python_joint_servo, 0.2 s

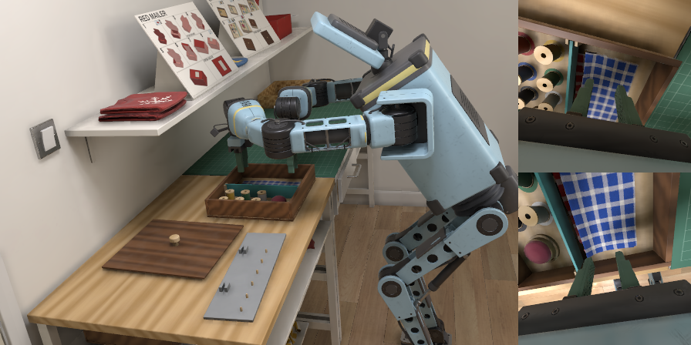R joints 120 -4 -83 87 86 -96 91, 436 110 99, 1 1 -100, 0 -100 -1, 34. L joints 121 19 -82 72 -94 95 -128, 616 108 99, 1 -1 -100, -1 -100 1, 34. Torso joints 313. Base. Camera -18 1694 749, 32 -87 -37, -95 -30 -11
right.servo_j([2.089, -0.074, -1.447, 1.520, 1.496, -1.683, 1.588])
right.gripper.move(0.034)
left.servo_j([2.110, 0.332, -1.438, 1.249, -1.646, 1.662, -2.237])
left.gripper.move(0.034)
torso.move(0.313)
base.move(0.000, 0.000, 0.000)

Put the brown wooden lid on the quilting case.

right.servo_j([2.089, -0.075, -1.448, 1.518, 1.496, -1.684, 1.587])
left.servo_j([2.109, 0.333, -1.438, 1.249, -1.647, 1.662, -2.237])
